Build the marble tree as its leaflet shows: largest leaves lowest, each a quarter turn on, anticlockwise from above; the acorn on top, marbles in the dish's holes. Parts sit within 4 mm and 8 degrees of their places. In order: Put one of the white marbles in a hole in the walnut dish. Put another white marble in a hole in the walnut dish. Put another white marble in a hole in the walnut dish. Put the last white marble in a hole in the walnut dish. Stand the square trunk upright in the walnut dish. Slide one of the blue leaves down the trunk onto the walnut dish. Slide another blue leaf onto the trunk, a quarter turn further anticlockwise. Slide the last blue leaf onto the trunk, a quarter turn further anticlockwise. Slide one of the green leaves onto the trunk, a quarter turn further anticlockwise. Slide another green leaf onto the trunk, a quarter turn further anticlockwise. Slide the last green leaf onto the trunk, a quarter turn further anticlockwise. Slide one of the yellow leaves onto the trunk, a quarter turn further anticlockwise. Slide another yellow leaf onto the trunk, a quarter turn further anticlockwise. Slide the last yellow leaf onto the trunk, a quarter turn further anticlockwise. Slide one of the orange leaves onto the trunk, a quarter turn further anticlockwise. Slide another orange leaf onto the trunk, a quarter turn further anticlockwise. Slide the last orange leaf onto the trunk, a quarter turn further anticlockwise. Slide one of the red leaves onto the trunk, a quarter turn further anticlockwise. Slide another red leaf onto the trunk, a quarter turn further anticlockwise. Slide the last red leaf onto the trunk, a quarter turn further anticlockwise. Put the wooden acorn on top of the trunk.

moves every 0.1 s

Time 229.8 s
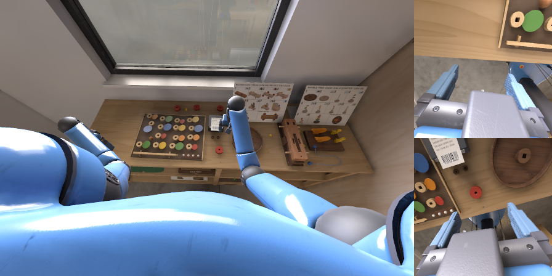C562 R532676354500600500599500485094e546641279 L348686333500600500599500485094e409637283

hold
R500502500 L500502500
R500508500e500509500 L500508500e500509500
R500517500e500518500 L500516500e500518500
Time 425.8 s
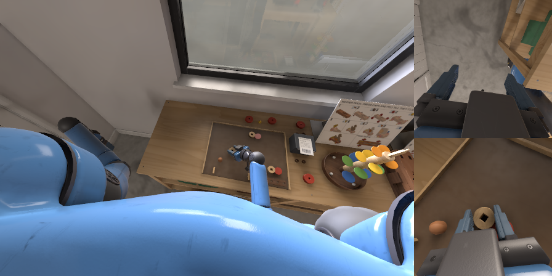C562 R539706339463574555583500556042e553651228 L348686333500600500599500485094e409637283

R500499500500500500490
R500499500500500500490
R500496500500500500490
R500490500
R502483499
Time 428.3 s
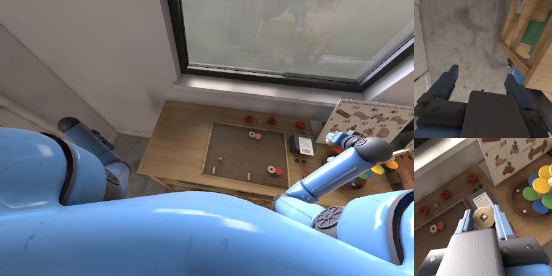C562 R647637321539574554581501441042e577647254 L348686333500600500599500485094e409637283

R562477485499521499500
R562479485500521500500
R562480484500520500500
R563481484500520499500
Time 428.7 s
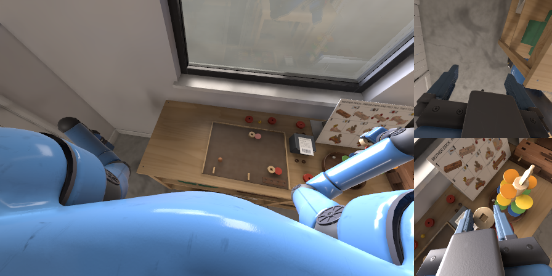C562 R674627314554575539558501419042e594639261 L348686333500600500599500485094e409637283

R563483483500521499500
R559486483500520499500
R553489485500517499500
R541492489500514500500
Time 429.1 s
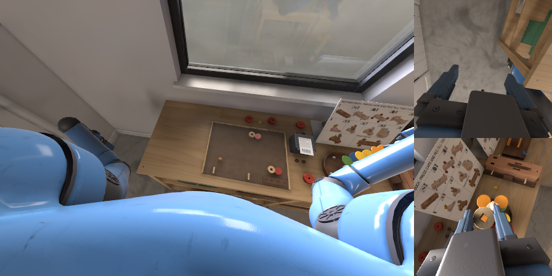C562 R700621307563575522533500406042e608628265 L348686333500600500599500485094e409637283

R527495492500509500500
R515497496500505499500
hold
hold
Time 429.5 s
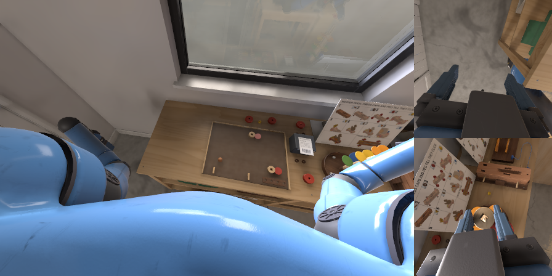C562 R708620304565574516524500403042e612624266 L348686333500600500599500485094e409637283

hold
hold
R500505500
R500511500
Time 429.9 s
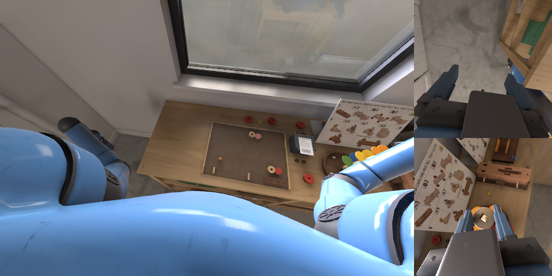C562 R707621305565574516524500403042e612624266 L348686333500600500599500485094e409637283

R500516500
R499518500
R500519500
R500520500
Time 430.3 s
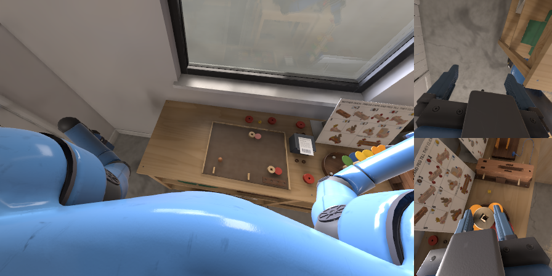C562 R707628305565574516524500403042e609627264 L348686333500600500599500485094e409637283

R500525499
R500529499
R500525500
R500515500
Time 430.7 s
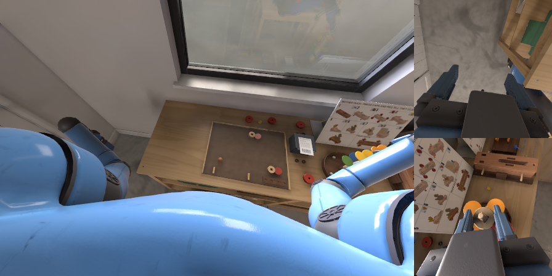C562 R708640305565574516524500403042e605631262 L348686333500600500599500485094e409637283

R500507500
hold
hold
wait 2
R500500500500500500511
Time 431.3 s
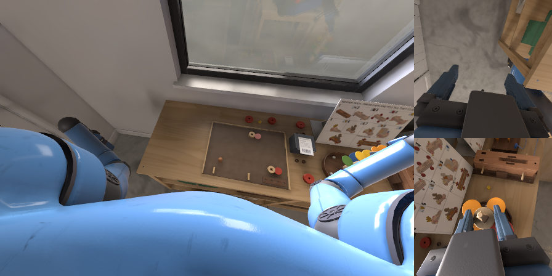C562 R708642305565574516524500403042e605632262 L348686333500600500599500485094e409637283

hold
hold
hold
R499499499
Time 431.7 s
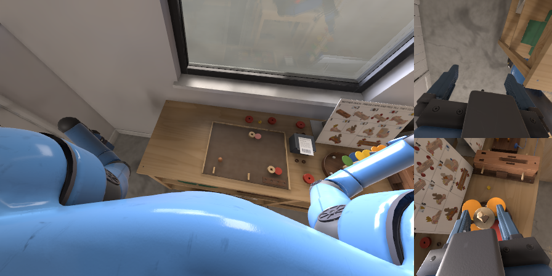C562 R708642305565574516524500403053e605632262 L348686333500600500599500485094e409637283

R496494498
R492488498
R486484499
R479483501
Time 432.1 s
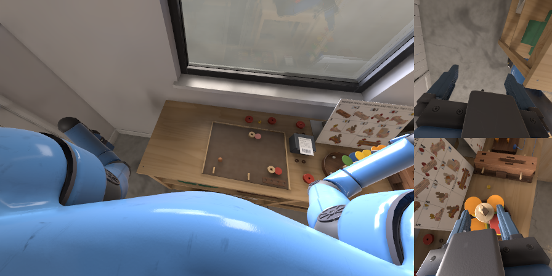C562 R703636304565574516524500403053e604632262 L348686333500600500599500485094e409637283

R466487508
R454493516499499501500
R447502523
R445510527500498500500
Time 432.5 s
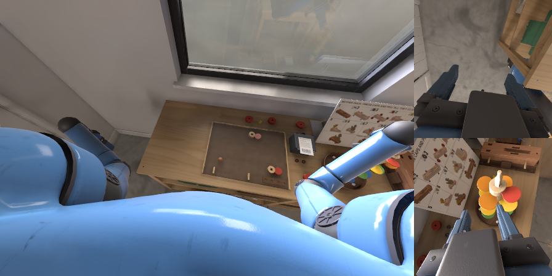C562 R682635312564575517525500403053e594637264 L348686333500600500599500485094e409637283

R444517529500498500500
R445520529500498500500
R446522529500497501500
R447524529500497501500
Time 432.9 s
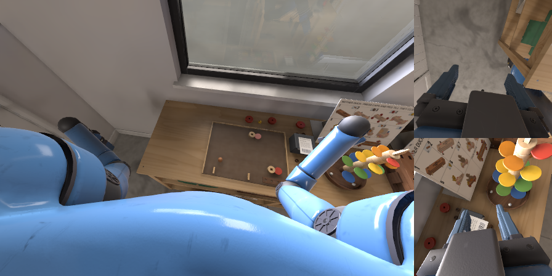C562 R658643325564575519529500404053e579644264 L348686333500600500599500485094e409637283

R448525529500497500500
R448526529500497500500
R449527529500497500500
R449528529500497500500
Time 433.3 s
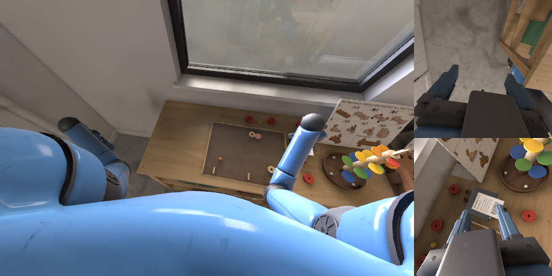C562 R635655338563574522533500406053e568647261 L348686333500600500599500485094e409637283

R449528528500497501500
R450528528500496501500
R450529527500496500500
R450530527501497500500
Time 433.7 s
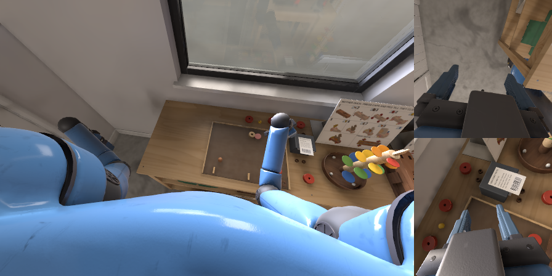C562 R613668350562574525537499407053e560648261 L348686333500600500599500485094e409637283

R451531527501496501500
R451533526500496501500
R452535525500496500500
R454536524500496500500
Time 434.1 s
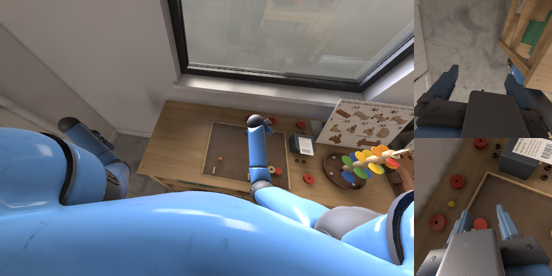C562 R591683362561574528542499409053e555647265 L348686333500600500599500485094e409637283

R462537520500497501500
R470535516501497501500
R481527509
R491517504
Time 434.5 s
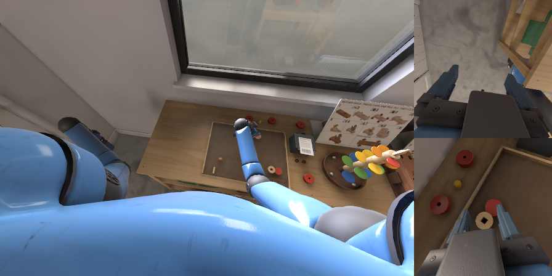C562 R580697368560574530545500411053e551645270 L348686333500600500599500485094e409637283

R497508501
hold
R500500500
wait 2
R500503500
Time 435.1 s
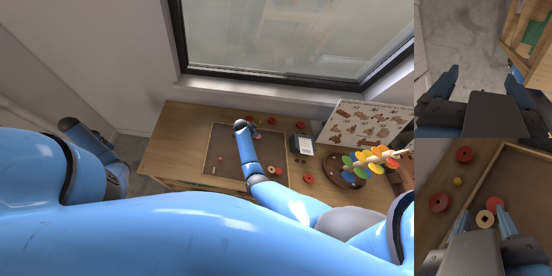C562 R579698368560574530545500411053e551645271 L348686333500600500599500485094e409637283

R500508500
R500514500
R500518501
R500515501
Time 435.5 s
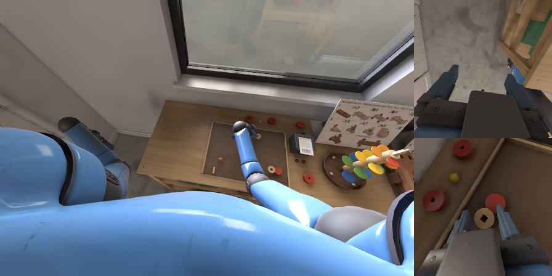C562 R579704368560574530545500411053e551644272 L348686333500600500599500485094e409637283

R500510500
R500505499
R500501500500499500500
hold
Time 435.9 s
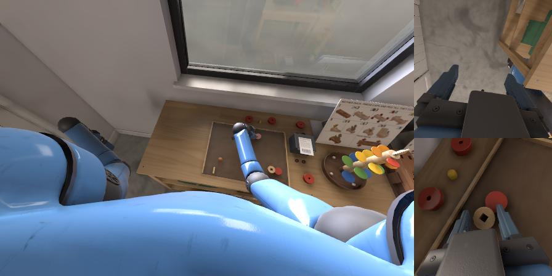C562 R579707368560574531546500411053e551644273 L348686333500600500599500485094e409637283

R500500499
R500500499500500500460
R500500500500500500460
R500500500500500500460
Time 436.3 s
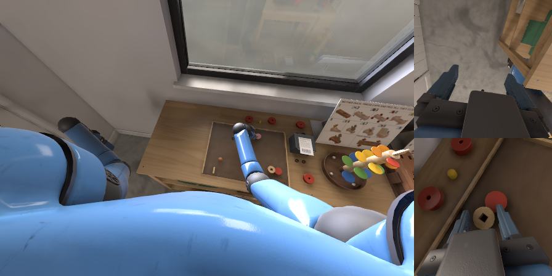C562 R579707368559574531546500411052e551644273 L348686333500600500599500485094e409637283

hold
R500500500500500500490
R500499500500500500490
R500498500500500500490
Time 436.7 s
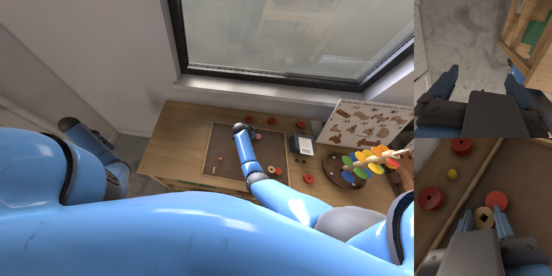C562 R579707368560574531546500411042e551644273 L348686333500600500599500485094e409637283

R500493500
R501487499
R503479498
R508473497500501500500
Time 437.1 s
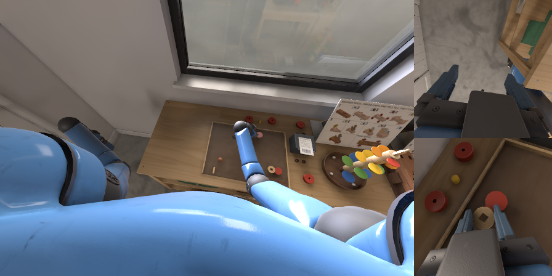C562 R580700368559574531546500411042e551645271 L348686333500600500599500485094e409637283

R518465493500502500500
R528460488499503500500
R537458484499503500500
R543459482500504499500
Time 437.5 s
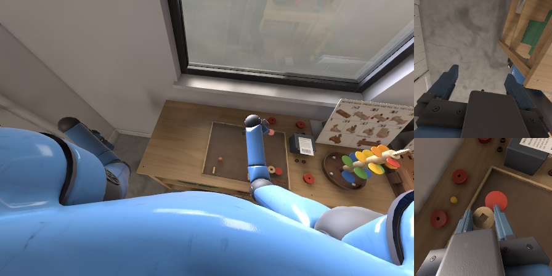C562 R594682362560575528542500409042e555646267 L348686333500600500599500485094e409637283

R546460480500504499500
R546461479500504499500
R546463478500504500500
R547464478500503500500
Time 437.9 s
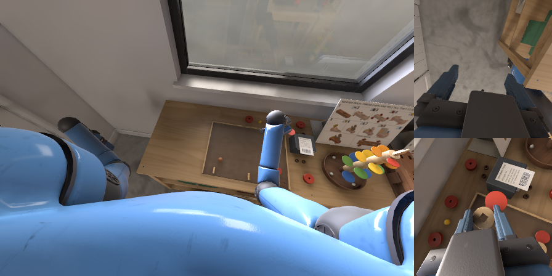C562 R614665353561575525537500407042e560647264 L348686333500600500599500485094e409637283

R547464478500503499500
R548465477500503499500
R548466477500503500500
R548466477500504500500
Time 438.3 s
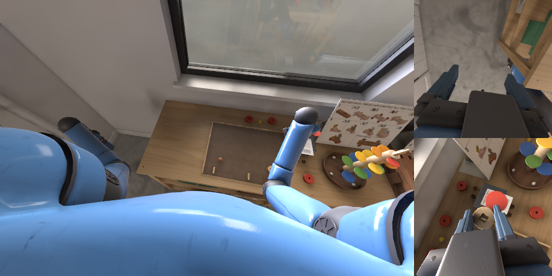C562 R635650343562575523534501406042e567646266 L348686333500600500599500485094e409637283

R548467476
R548468476499503499500
R548468475499503499500
R549469475500503500500
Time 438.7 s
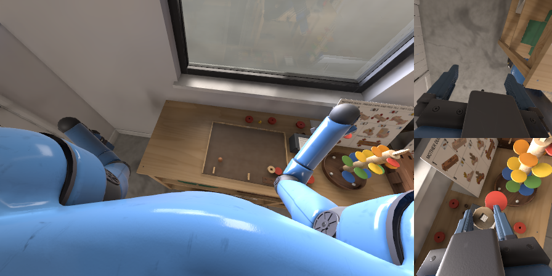C562 R656636332564574520530500405042e578642270 L348686333500600500599500485094e409637283

R550471475
R550472474500502500500
R551475473500502499500
R552477473500502499500
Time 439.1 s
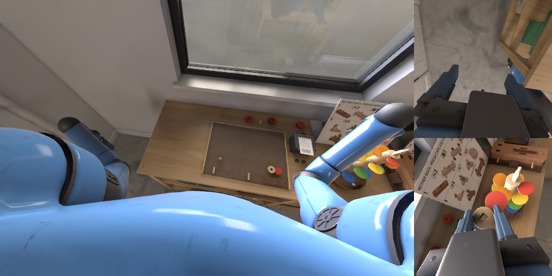C562 R679625320564575518527500404042e594635271 L348686333500600500599500485094e409637283

R553482472500502500500
R553486472
R548493474500501499500
R541498478500501499500
